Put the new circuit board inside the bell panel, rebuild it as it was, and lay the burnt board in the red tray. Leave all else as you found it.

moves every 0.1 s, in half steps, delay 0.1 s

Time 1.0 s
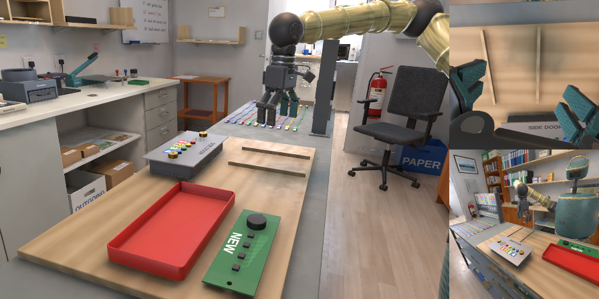C520 R539552458500600500438500422112e648481505

hold
R500498500
R500492500e500492500
R500484500e500484500
R500476498e500476500
R500472498e498470500
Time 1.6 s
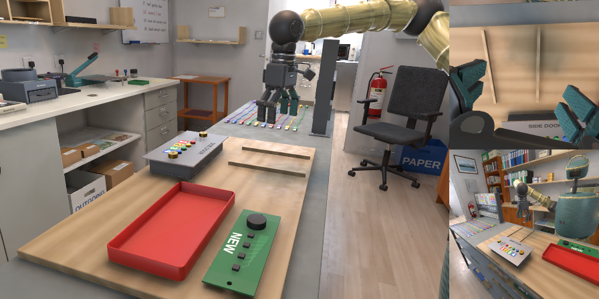C520 R539550458500600500438500422112e648479505

R500464500e498462500
R500456500e500458500
R500450498e502456498
R500448498e502456498
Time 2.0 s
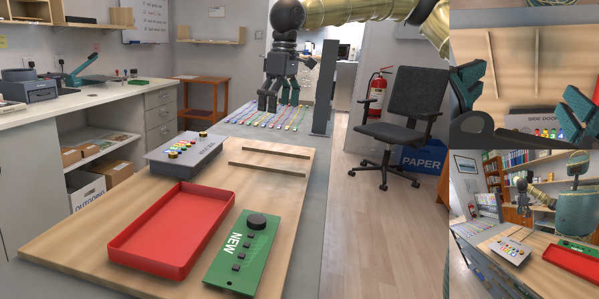C520 R539542458500600500438500422112e648471505

R500452500e500458500
R500458500e500458500
R500460500e500458500
R500458498e500458500
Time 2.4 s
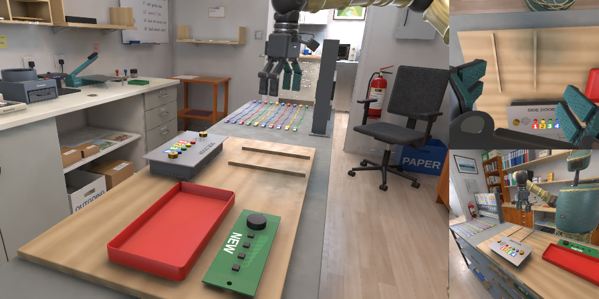C520 R539532458500600500438500422112e649462504

R500458498e500458500
R500458498e500458500
R500458500e500458500
R500456500e500458500
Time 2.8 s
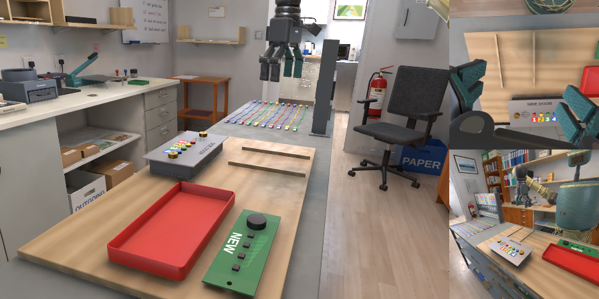C520 R539523458500600500438500422112e649453504

R500460500e500460500
R500462498e498460500
R500458498e498458500
R498454498e500456500
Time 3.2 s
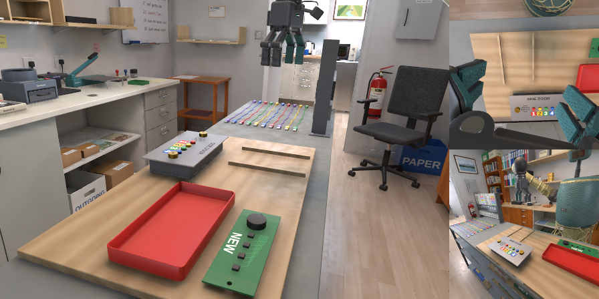C520 R539514458500600500438500422112e649444504

R500456500e500456500
R500456500e500456500
R500458500e500456500
R500456498e500458500
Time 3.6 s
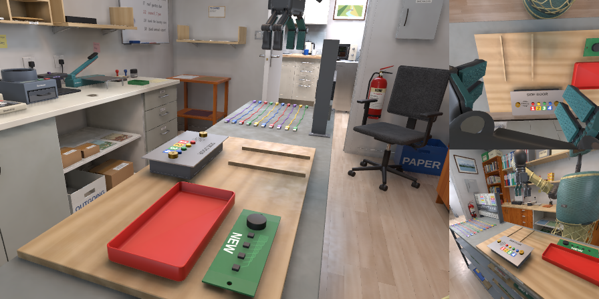C520 R539504458500600500438500422112e649434504

R500458498e500458500
R500458500e500458500
R500458500e500458500
R500456500e500458500
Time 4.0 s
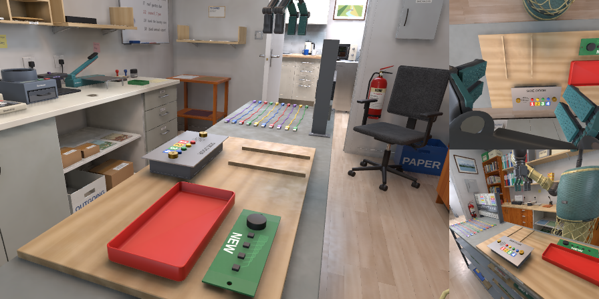C520 R539495458500600500438500422112e648425504

R500458498e500458500
R500458498e500458500
R500458498e500458500
R500458500e500458500
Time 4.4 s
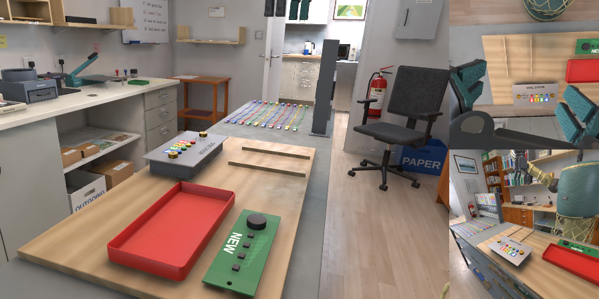C520 R539486458500600500438500422112e649416504

R500458500e500458500
R500458498e500458500
R500458498e500458500
R500458498e500458500
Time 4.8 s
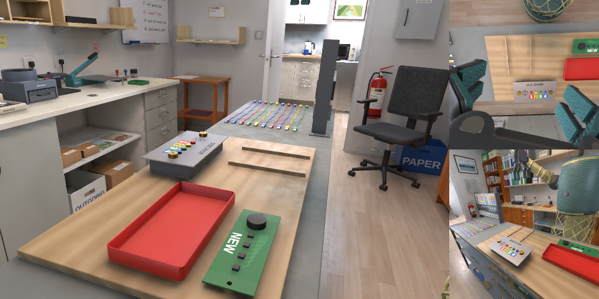C520 R539477458500600500438500422112e649407504

R500462500e498460500
R500468500e498462502
R500476500e498468502
R500484500e498480500
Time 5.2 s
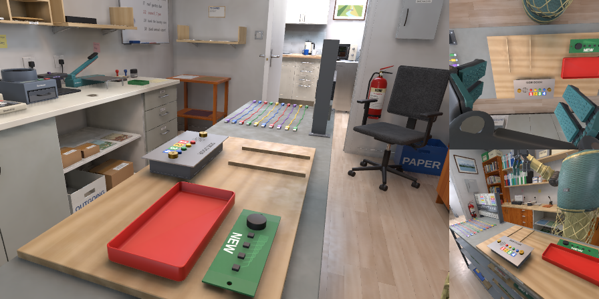C520 R539469458500600500438500422112e648398505

R500492498
hold
R500496500
hold
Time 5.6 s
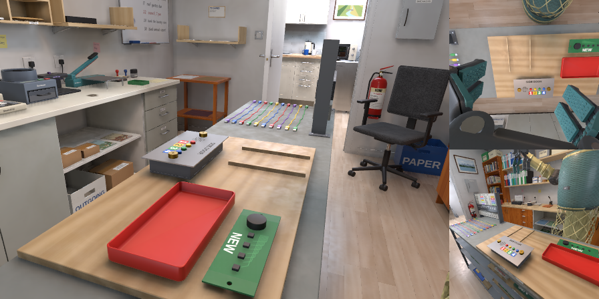C520 R539467458500600500438500422112e648396505

hold
hold
R491510498500514500460
R485522495500532500460
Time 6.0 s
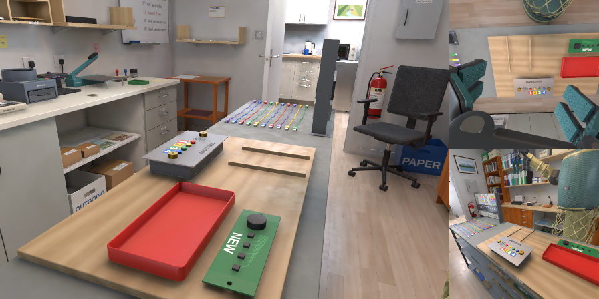C520 R539467458500600500437500422112e648396505

R474538491500552500460
R465550488500568500460
R461560487500580500466
R459562487500586500500
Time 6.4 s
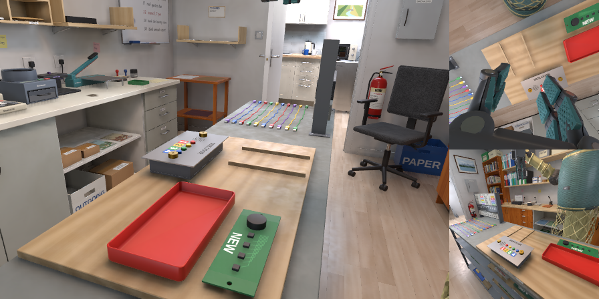C520 R533476456501600500410500456052e642393502

R457564488500590502500e444476462
R457564486500590502500e441474456
R457564486500590502500
R457564486500590502500
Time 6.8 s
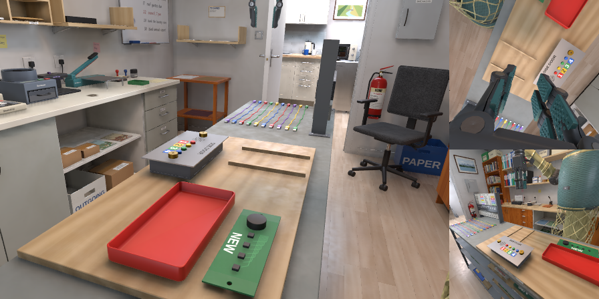C520 R523490453500600500402500521038e629389494

R459564487500590500500
R459564487500590500500e431486446
R459564486500590502500e430488440
R457562486500590502500e432492440
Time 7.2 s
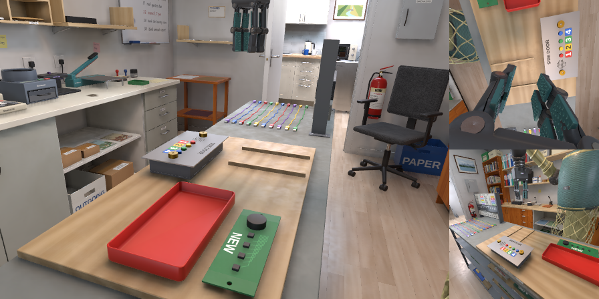C520 R514505451501600500437501578038e614387484

R459564486500590502500e429498438
R457564488500590502500e426502435
R457564488500588502500e426508433
R457564486500588502500e428512430
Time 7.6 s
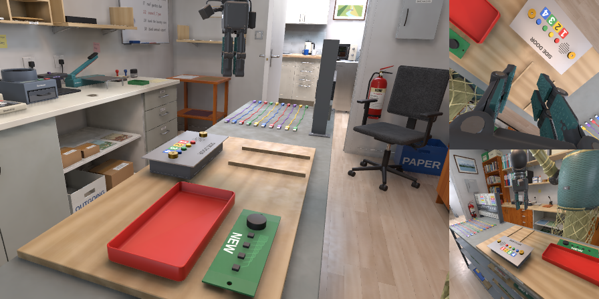C520 R505519448500600500500500600038e599386470

R459564486500590500500e432522440
R457562486500590500500e438538465
R453560487500590502500e449552491
R451556487500590502500e453558499
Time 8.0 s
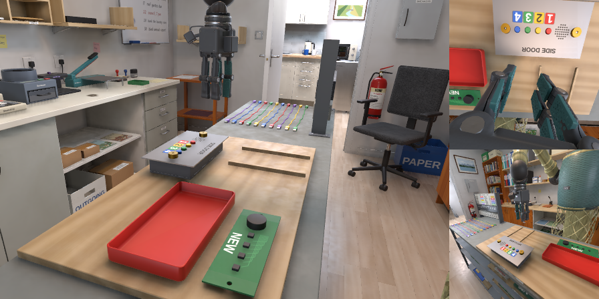C520 R495533445501600500562500578038e584392459

R446552484500590502500e452560495
R441544481500590502500e455562496
R439542479500590500500e457566498
R435538482500590500500e458566494
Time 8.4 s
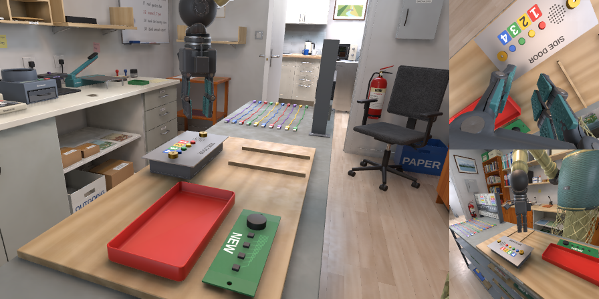C520 R483544442500600500598500522038e573405458

R437534481500584502500e462564495
R441530481500578502500e466560494
R455522486500562502500e475548497
R470514491500542502500e484528493
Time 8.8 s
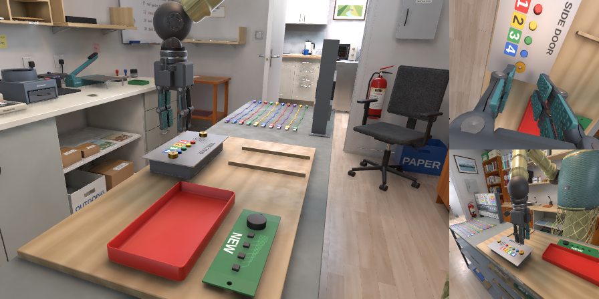C520 R470551438501600500593499462038e565420457

R487506496500520502500
hold
hold
R500500500500500500500
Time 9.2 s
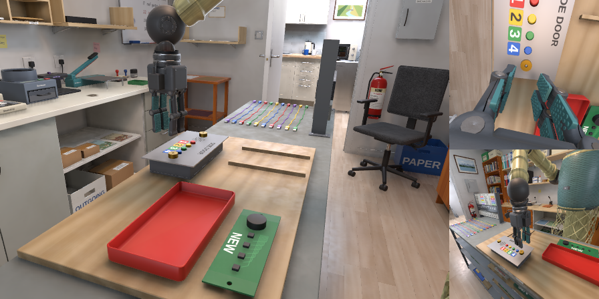C520 R467552437500600500587500450038e562424456

hold
R500502500500504500500
R498502500500518500500
R496504501500536500500
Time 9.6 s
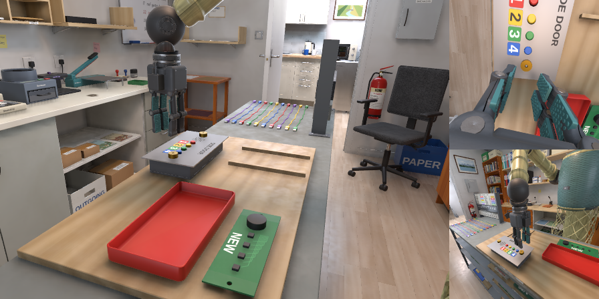C520 R467553437500600500585500448038e562424456

R494510503500554500500
R495516505500562500500
R496532503500546500500
R498546500500524500500
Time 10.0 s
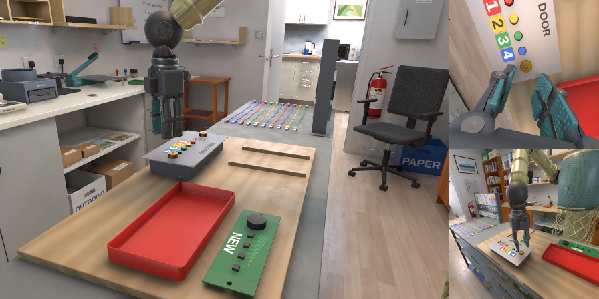C520 R466555438500600500559500419038e560424452

R500556500
R498554500
R500544500
R502530500
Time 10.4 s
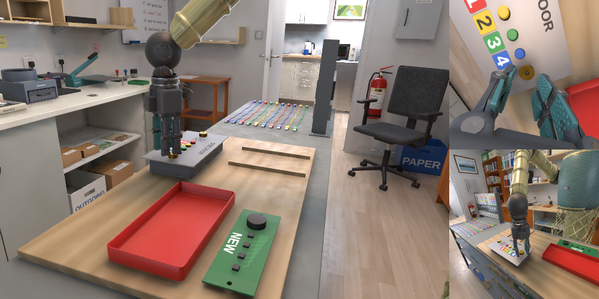C520 R466567438500600500554499416038e557431450

R502514500
hold
hold
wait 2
R498498500500500500474
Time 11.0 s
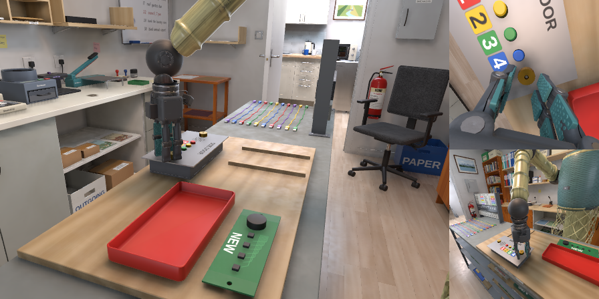C520 R466570438500600500554500416038e556434450

R500498498500492500500
R503500495500454500500
R509500492500412500500e510512531
R513500493500390500500e513514538
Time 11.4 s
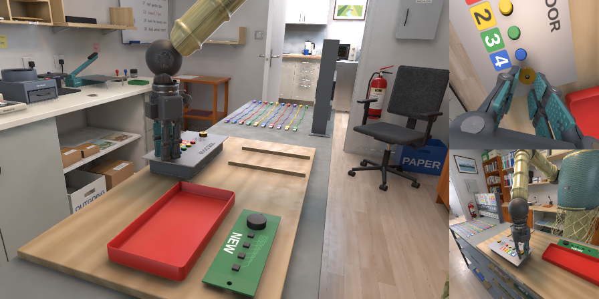C520 R466570438500600500565500424024e557434452

R513500495500388500500
R514500497500390498500
R513500502500396498500
R509500502498434498500
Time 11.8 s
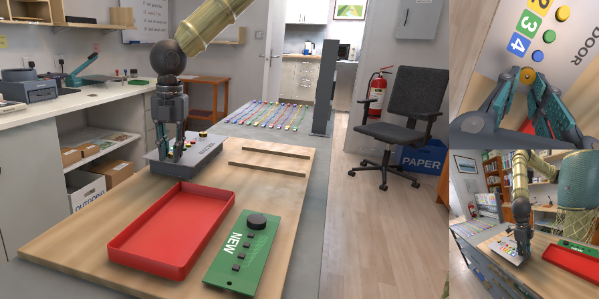C520 R469570436500600500600500496023e560438460

R502500502498476498500
R498500500500496500500
R498500500
hold
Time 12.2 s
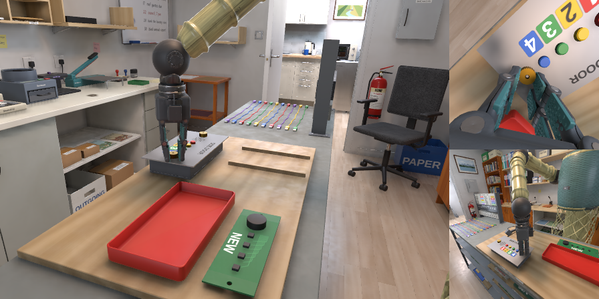C520 R470570436500600500597500526023e562440465

R498500500500502500515
hold
hold
hold
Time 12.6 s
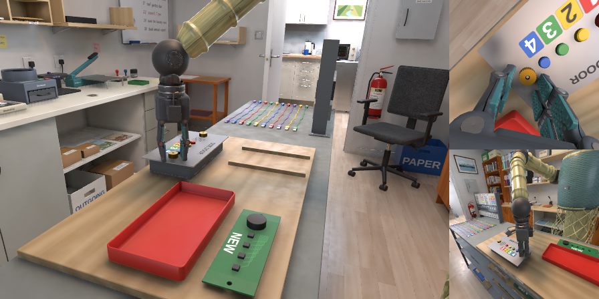C520 R470570437500600500597500526038e562440465

R500498500
R500492500500504500500
R500486502500512500500
R501488504500534500500
R499494506500558500500
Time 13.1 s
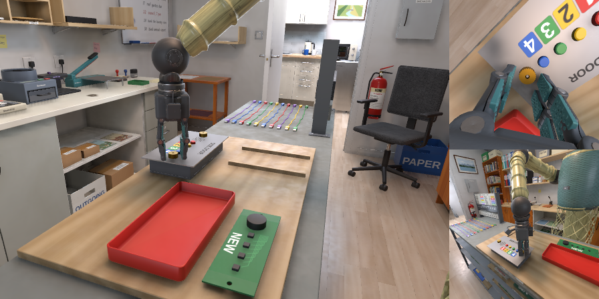C520 R470568437500600500598500522038e562439464

R497500507500578500500e490478471
R496500509500588500500
R498498509500590500500
R498498511500586500500
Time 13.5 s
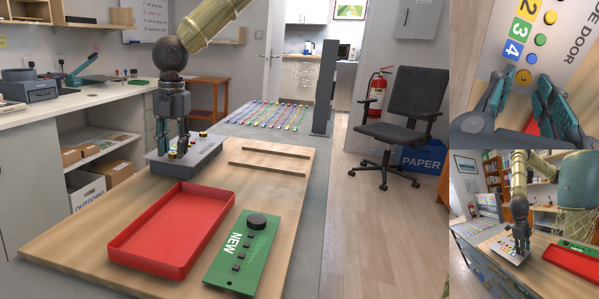C520 R469568438500600499595500469038e560434459

R498502509500566500500
R499504504500544500500
R500504500500522500500
hold
